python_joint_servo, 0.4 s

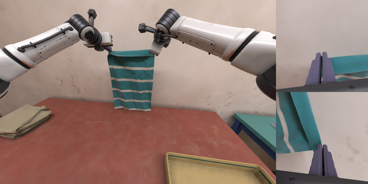R joints 115 2 -89 46 -122 54 -17, 778 -1 1302, 94 12 -30, 33 -35 88, 2. L joints 111 36 -81 68 52 -57 47, 772 283 1301, 95 7 -29, 9 -99 6, 5. Torso joints 324. Base. Head 8 27. Camera 161 13 1323, 88 12 -45, 14 -99 0
right.servo_j([2.013, 0.028, -1.554, 0.811, -2.137, 0.939, -0.296])
right.gripper.move(0.002)
left.servo_j([1.933, 0.624, -1.415, 1.187, 0.911, -1.000, 0.819])
left.gripper.move(0.005)
torso.move(0.324)
base.move(0.000, 0.000, 0.000)
head.move(0.139, 0.472)

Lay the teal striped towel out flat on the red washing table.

right.servo_j([2.004, 0.138, -1.537, 1.034, -2.068, 1.048, -0.278])
right.gripper.move(0.000)
left.servo_j([1.932, 0.678, -1.423, 1.334, 0.944, -1.172, 0.912])
left.gripper.move(0.007)
torso.move(0.325)
